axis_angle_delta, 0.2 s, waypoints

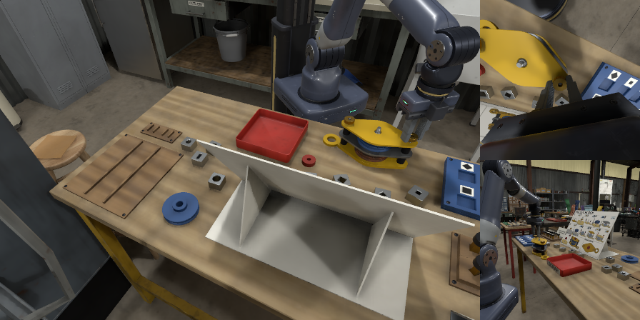R 533 -50 104, 1 0 -100, 18 98 0, 26. Camera 916 -630 607, -67 22 -70, 36 93 -6

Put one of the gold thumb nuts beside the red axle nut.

position: 0.0 0.0 0.0; rotation: -0.02 0.00 1.00 30.0; gripper: 0.0
